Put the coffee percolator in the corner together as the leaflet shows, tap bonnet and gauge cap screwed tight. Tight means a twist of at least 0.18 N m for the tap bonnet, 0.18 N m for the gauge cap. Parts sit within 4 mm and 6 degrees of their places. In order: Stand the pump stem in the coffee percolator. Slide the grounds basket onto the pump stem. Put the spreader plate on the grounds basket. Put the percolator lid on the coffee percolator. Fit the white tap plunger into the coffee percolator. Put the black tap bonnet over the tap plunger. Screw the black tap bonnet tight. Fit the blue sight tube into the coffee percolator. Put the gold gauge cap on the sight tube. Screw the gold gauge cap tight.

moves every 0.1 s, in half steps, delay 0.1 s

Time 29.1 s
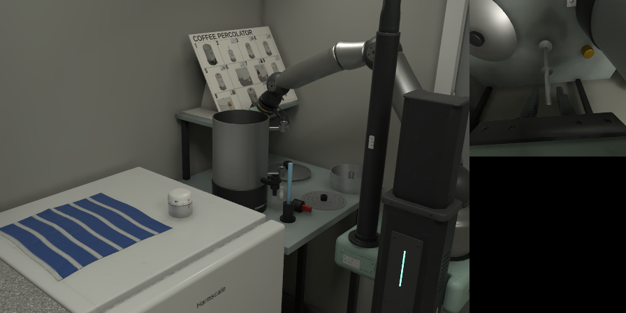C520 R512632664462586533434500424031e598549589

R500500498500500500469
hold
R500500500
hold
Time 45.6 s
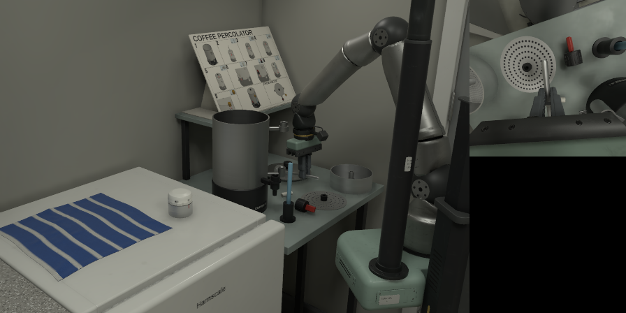C520 R558652628509599493418503442009e599537575

R491470521463546483500
R487472520462546485500
R482476517460546489500
R478478517459546494500
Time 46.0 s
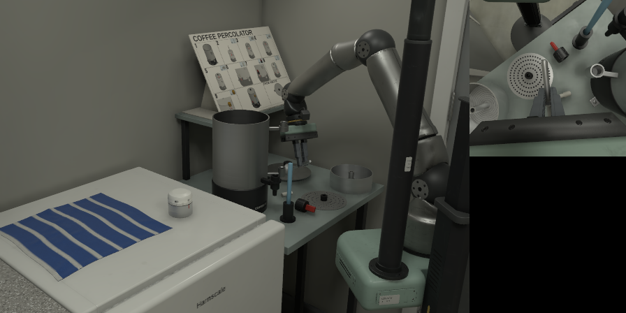C520 R555645633513591461404502474009e593546589

R474480516459546496500
R470482518460546500500
R467486521458546504500
R463490521459546508500
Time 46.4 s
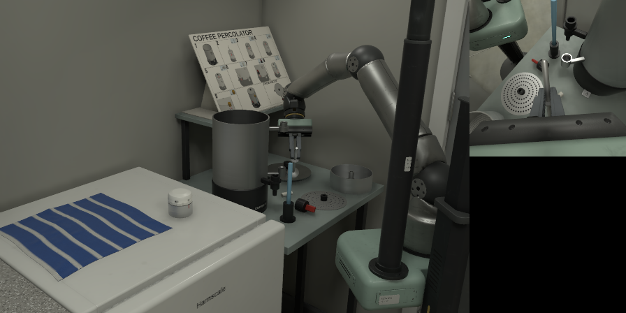C520 R550640636499576435400502504009e591558602

R457490522459546512500
R455488525462546515500
R453488527462546517500
R451486527463546521500
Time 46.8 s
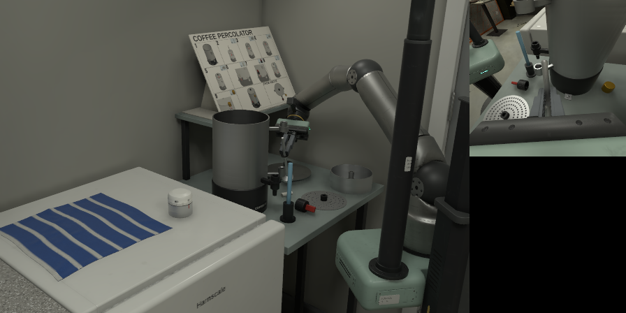C520 R540637642464549420409501542009e594569614

R451488527467548525500
R457494524469546525500
R466508519473540524500
R478524515481532521500
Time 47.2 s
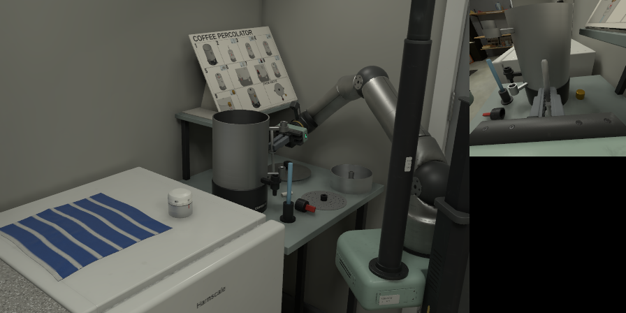C520 R530635648432519429428500569009e601575619

R489528508491518511500
R496526501498506502500
R500516498e492504501
hold
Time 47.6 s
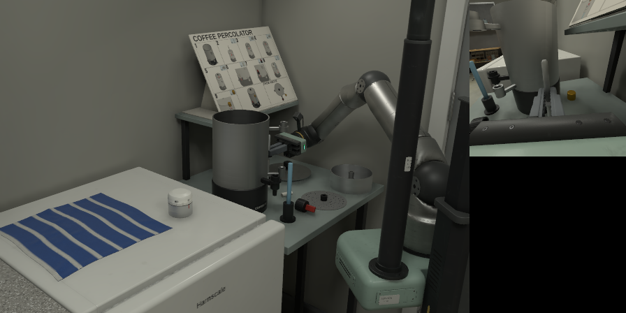C520 R528641650423510437437500577009e604579622

hold
hold
R500502500500500498522
hold
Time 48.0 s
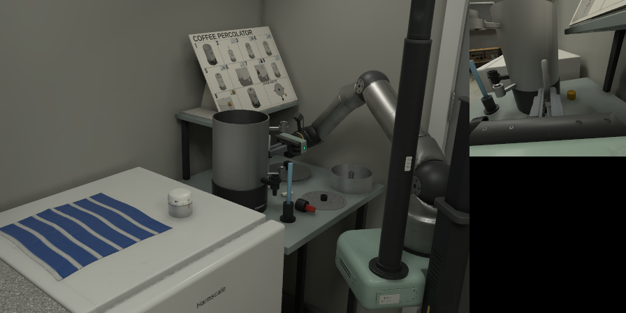C520 R528641649423510437437499577010e603578622

hold
hold
R500500498502500498500
R498496498508502487500
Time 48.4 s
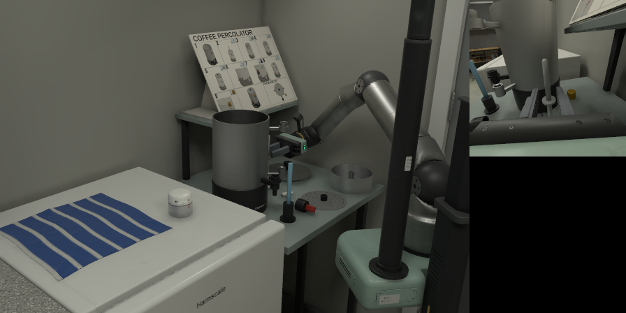C520 R528641649423510437437500577031e603578622

R496490499518504473500
R496486499527506462500
R498484498532508455500
R498482500534508453500
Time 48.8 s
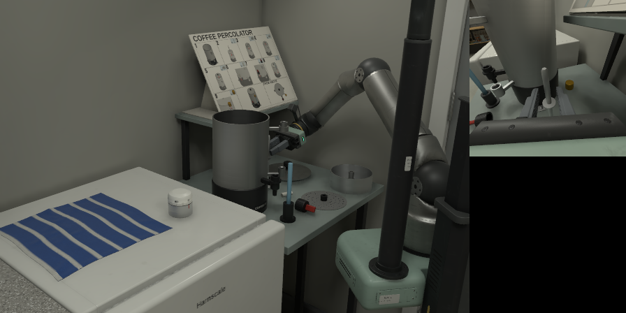C520 R527639649426537444440502580031e600568615

R498482502534508453500
R498482502534508453500
R500480502532508453500
R502484502527506460500
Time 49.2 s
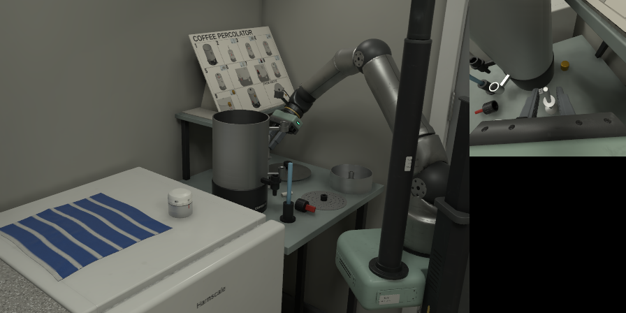C520 R527635649444573462446502584031e594553599

R502488502520504471500
R500492502512502484500
hold
hold
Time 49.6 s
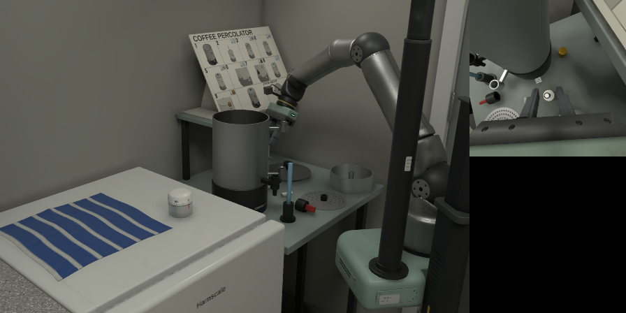C520 R527632650457587474448501586031e590548590

hold
R500500500
R502500500500500500469
hold
hold
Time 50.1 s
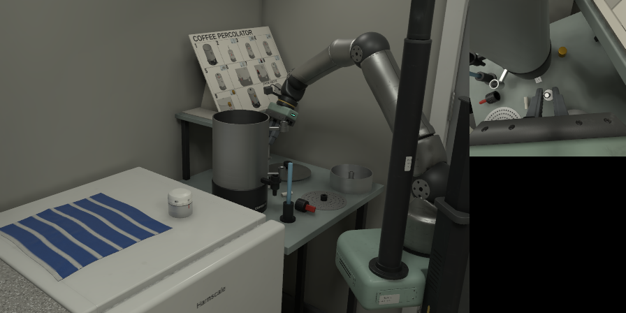C520 R528632650458587474448501586009e590548590

hold
R500498500
R500484500
R500470500
R500466500
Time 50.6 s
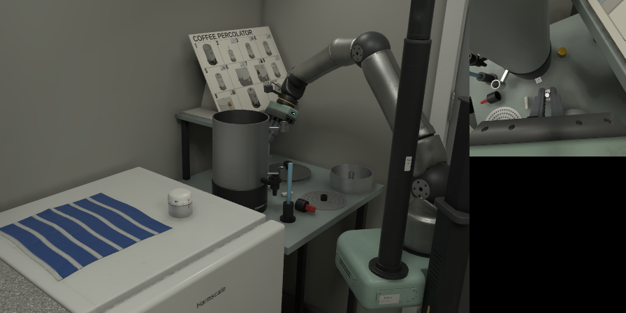C520 R528630650457587474448500586009e590547590

R500472500
R500484500
R500494500
hold
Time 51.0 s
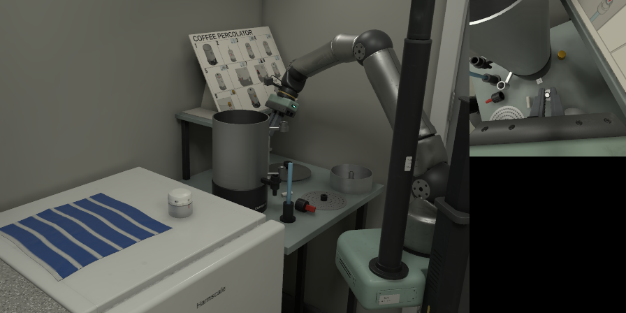C520 R528625650458587474448501586009e591546588

hold
R497468496500502502500
R495434491
R494410487502502500500
R492400489
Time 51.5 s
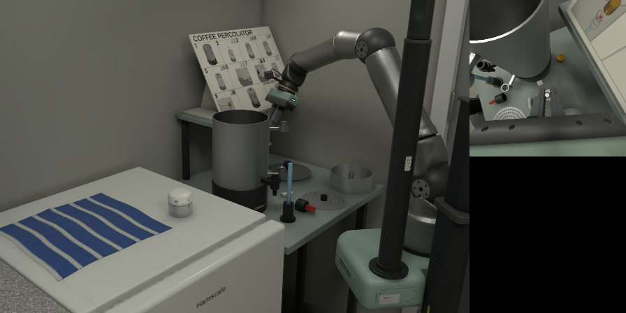C520 R527617649456586474449500586009e592544586

R492394487500502500500
R492394487498504500500
R492394485
R492394487500502500500
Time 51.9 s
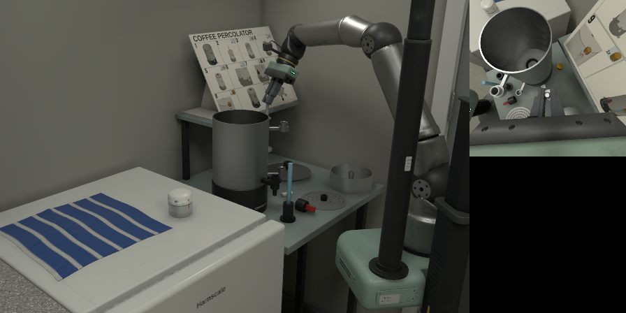C520 R525594646457587475451500587009e595540581

R490394485500504500500
R490396483
R487398480500506502500
R482404474500508502500
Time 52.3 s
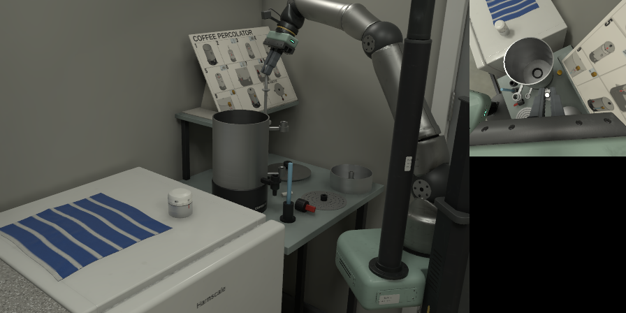C520 R523570643456587477453500588009e594540581

R465432450500510500500
R444466431500512500500
R436480416500510500500
R442492417500510500500
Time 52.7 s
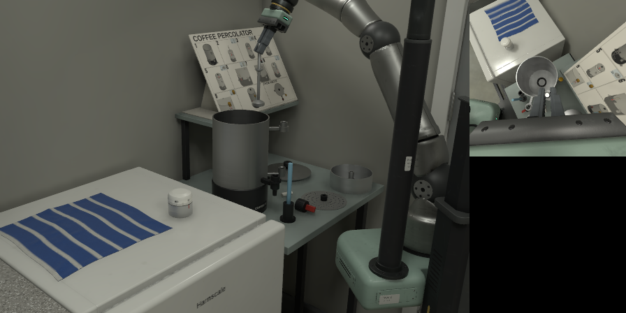C520 R515555632454587480460500592009e592539577

R452518430500510502500
R466544448500508502500
R482574474
R495598493e511492476
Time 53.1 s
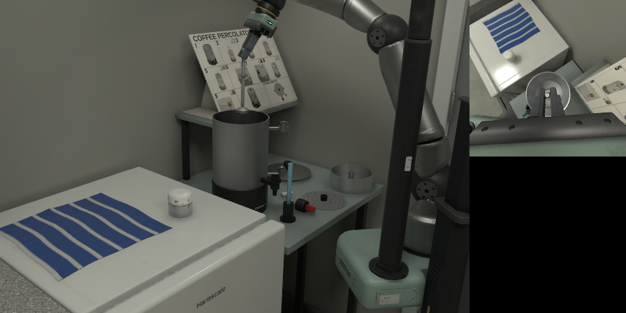C520 R505559617452586484467500594009e594534565

R500606500
R500606500
R502606502
R502602500
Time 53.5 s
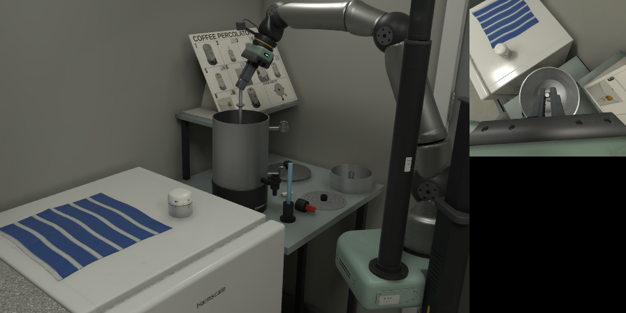C520 R504582616452586484467500594009e596533562

R502586500
R500564500
R500534500
hold
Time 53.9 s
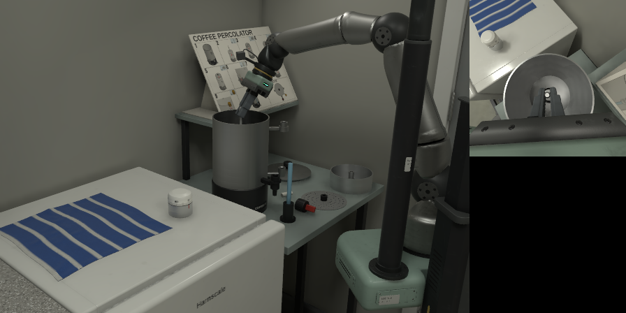C520 R504601616452586484467500594009e595534562

hold
hold
R500508500
R502514500
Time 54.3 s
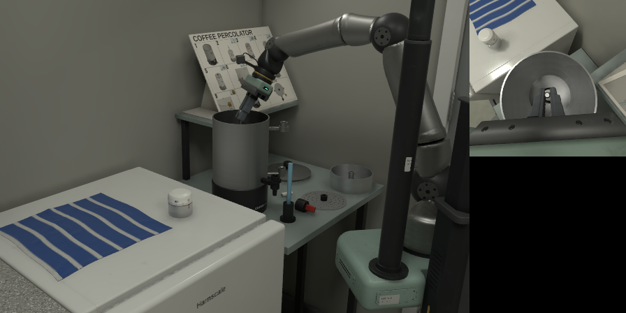C520 R504602616452586484467500594009e595534563

R502518500
R500518500
R498518500
R500516500
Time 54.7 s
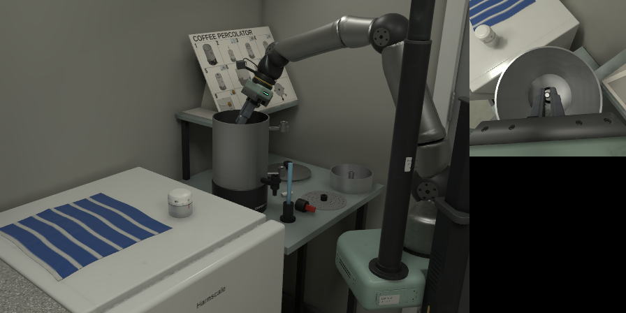C520 R504607616453586484467500594009e594534563

R500510500
R500504500
hold
hold
R500502500500500498514
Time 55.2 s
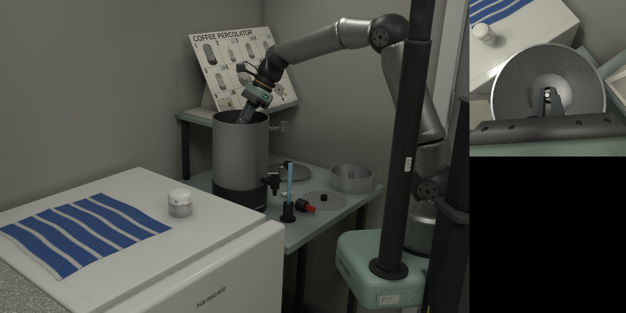C520 R504608616452586484467500594009e594534564

hold
hold
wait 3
R513474504
R530448510500500500517
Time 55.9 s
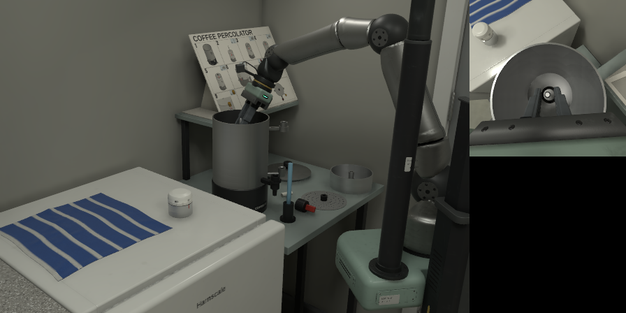C520 R504609616453587484467500594023e594534564

R547438518502496498500
R558446524501492494500
R577470533503490492500
R590496540505486489500
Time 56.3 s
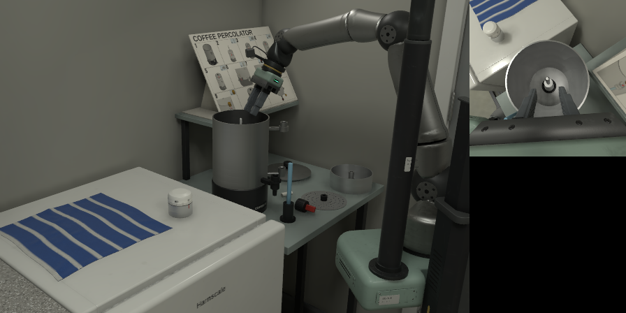C520 R514597619455588483464500593040e599532562

R592520539504482487500
R590536540506482487500
R588548538506484487500
R586554534508484487500
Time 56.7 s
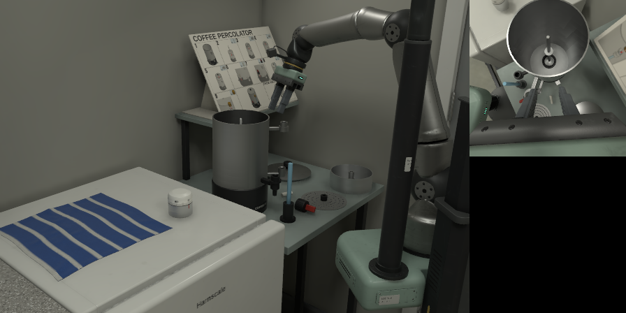C520 R532599627464591482455500589040e603532564

R583560533508482487500
R581560533508482487500
R582560535508484487500
R582558535509484489500
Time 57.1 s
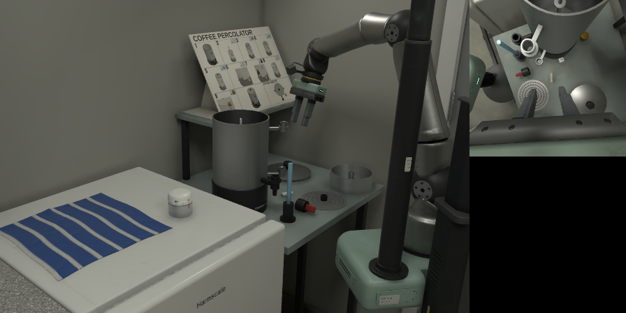C520 R553613636477596484442500581040e604532567

R584558535509484489500
R584558535509484489500
R579560533511484490500
R577562533511484490500e495510523
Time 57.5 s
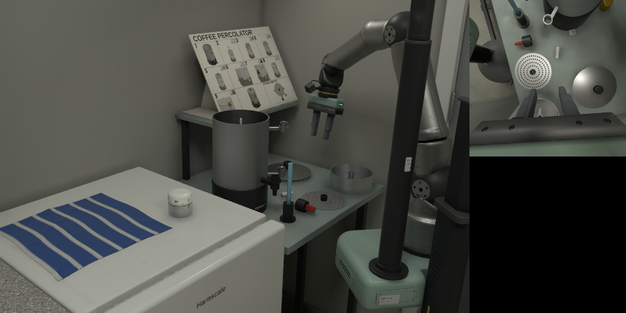C520 R572626643487598488432500573040e605533571

R579562533509486491500
R575564534509486491500
R573566534509486493500
R567566529509486493500
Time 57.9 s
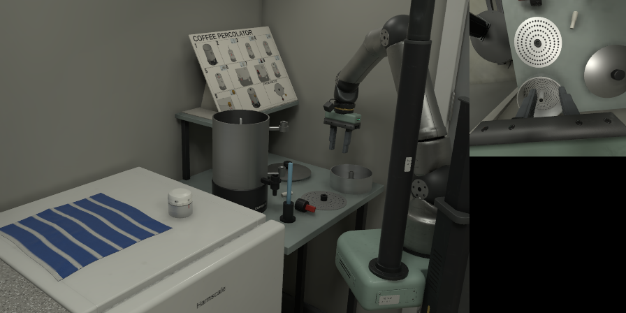C520 R589640651494600494424500565040e605536578

R552558523509488493500
R534548515507492495500
R517528508504496497500
hold
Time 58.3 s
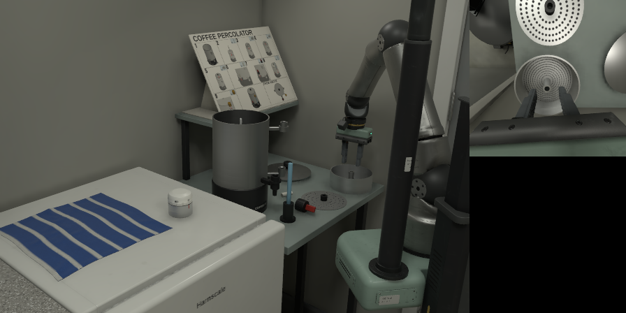C520 R601653656499600499418500558040e605540585

hold
hold
R500500500
R500514500
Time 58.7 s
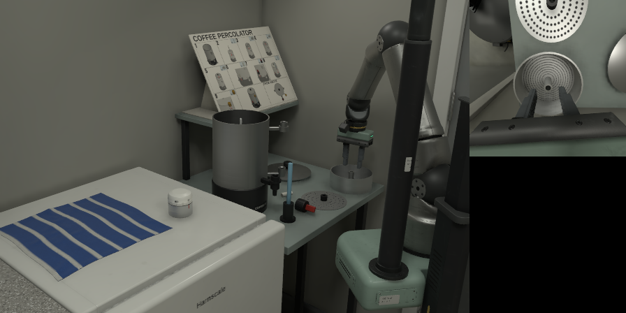C520 R602654656500600500418500557040e605540585

R500536502
R498550502
R500550502502500500500
R502536500
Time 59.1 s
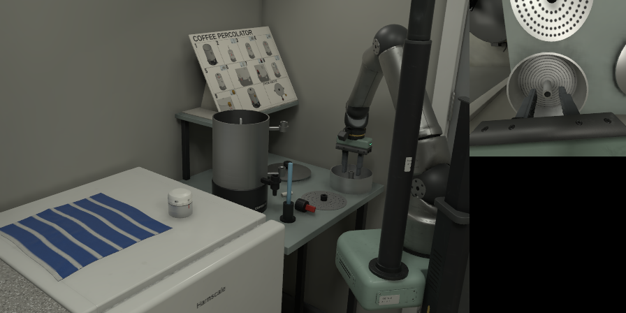C520 R601662657500600500418500557040e604543589

R500514500
hold
R500500500500500500460
R500500500
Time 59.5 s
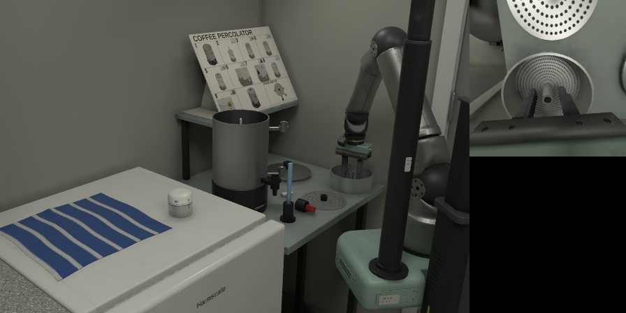C520 R601666657500600500418500557040e603544591

hold
hold
R500496500
R500484500
R500470500
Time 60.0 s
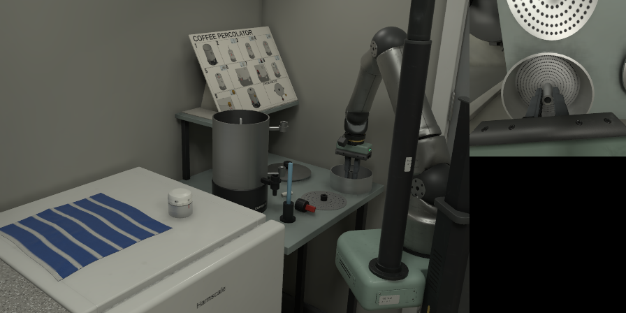C520 R601666657500600500418500557017e603544591

R500464500
R500468500
R500482500
R500494500
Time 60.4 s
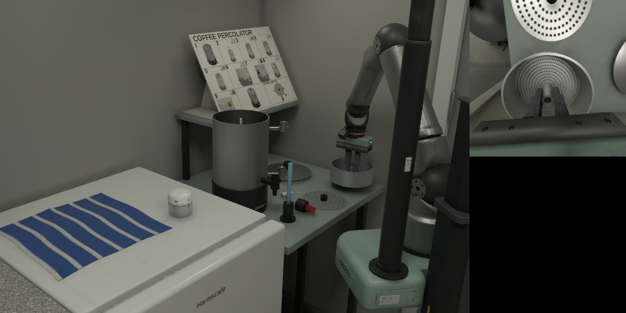C520 R601659657500600500418500557018e604541588

hold
hold
R481476493
R461448483
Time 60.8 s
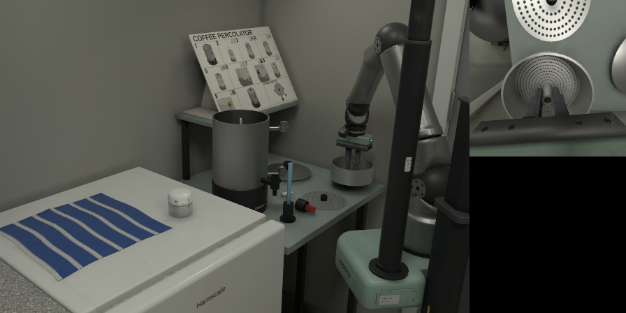C520 R601658657500600500418500557018e604541587

R446428475
R438422474
R436418473
R436416473
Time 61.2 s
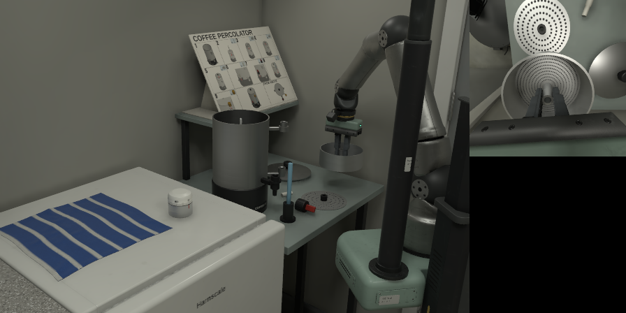C520 R588641651500600500418500557018e604536577

R436418473
R436418473
R438418474
R438416474
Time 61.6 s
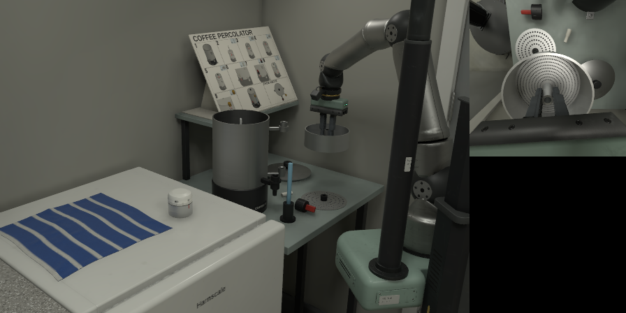C520 R574623645500600500418500557018e605532567

R438416474
R438416474
R438416474
R434420473
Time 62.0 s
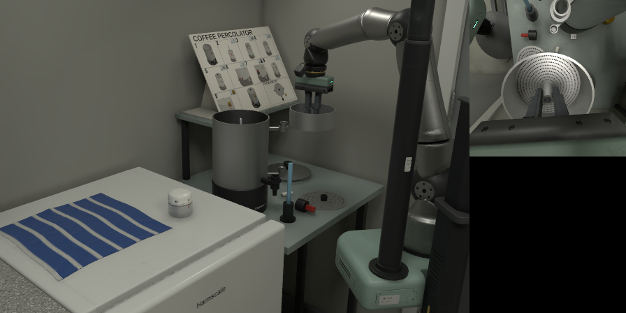C520 R560604639500600500418500557018e605531562

R425432468
R416446465
R410466460
R403484459
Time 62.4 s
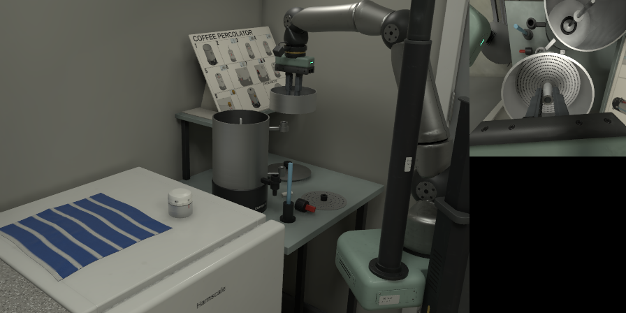C520 R543590632500600500418500557018e601532562

R401494459
R401498459
R401500457
R405502459
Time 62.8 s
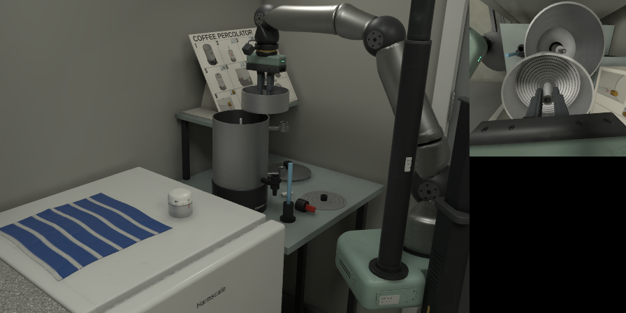C520 R521588623500600500418500557018e591535564

R423512468e448524501
R446518477
R472512488
hold
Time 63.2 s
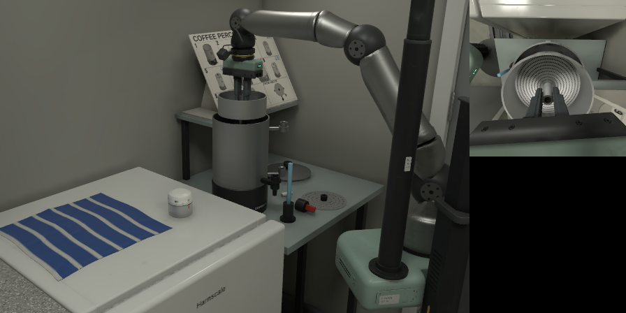C520 R505591616500600500418500557018e579541564

hold
hold
R500500500
R500506500
R500518500
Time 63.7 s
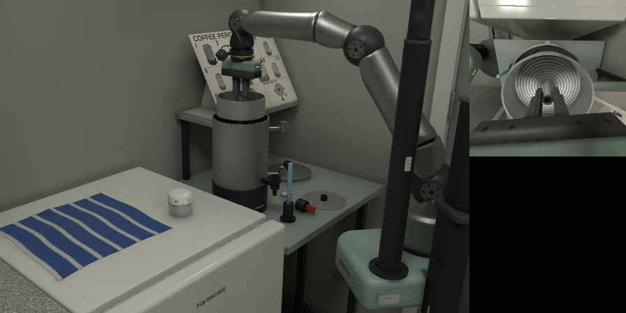C520 R505591616500600500418500557018e579541564

R500526500
R500526498
R500534500
R500550500
